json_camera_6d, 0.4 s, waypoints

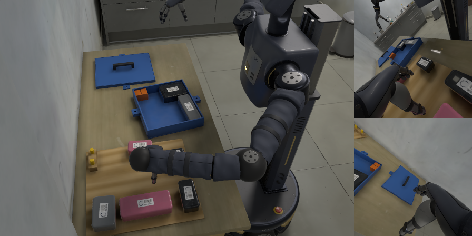R -14 -482 1640, 0 73 69, -99 12 -13, 96, tips 15 -12 123, 21 106 124, 4 106 125, -13 107 122, -28 104 102. L -71 178 1188, 1 67 74, -15 73 -66, 89, tips 15 6 124, 21 -99 126, 4 -98 126, -13 -99 122, -28 -99 105. Base. Camera 1040, 0 -73 -69
{"right": {"position": [-0.014, -0.482, 1.640], "rotation": [0.172, 0.677, -0.716, -0.985, 0.117, -0.126], "gripper": 0.096, "thumb": [0.015, -0.012, 0.123], "index": [0.021, 0.106, 0.124], "middle": [0.004, 0.106, 0.125], "ring": [-0.013, 0.107, 0.122], "little": [-0.028, 0.104, 0.102]}, "left": {"position": [-0.071, 0.178, 1.188], "rotation": [0.988, 0.104, -0.113, -0.153, 0.732, -0.664], "gripper": 0.089, "thumb": [0.015, 0.006, 0.124], "index": [0.021, -0.099, 0.126], "middle": [0.004, -0.098, 0.126], "ring": [-0.013, -0.099, 0.122], "little": [-0.028, -0.099, 0.105]}, "base": [0.000, 0.000, 0.000]}

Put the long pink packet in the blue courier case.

{"right": {"position": [-0.014, -0.482, 1.641], "rotation": [0.172, 0.677, -0.716, -0.985, 0.118, -0.125], "gripper": 0.096, "thumb": [0.015, -0.012, 0.123], "index": [0.021, 0.106, 0.124], "middle": [0.004, 0.106, 0.125], "ring": [-0.013, 0.107, 0.122], "little": [-0.028, 0.104, 0.102]}, "left": {"position": [-0.107, 0.265, 1.118], "rotation": [0.985, -0.121, 0.126, 0.175, 0.680, -0.712], "gripper": 0.090, "thumb": [0.015, 0.006, 0.124], "index": [0.021, -0.099, 0.126], "middle": [0.004, -0.098, 0.126], "ring": [-0.012, -0.099, 0.122], "little": [-0.027, -0.099, 0.105]}, "base": [0.000, 0.000, 0.000]}
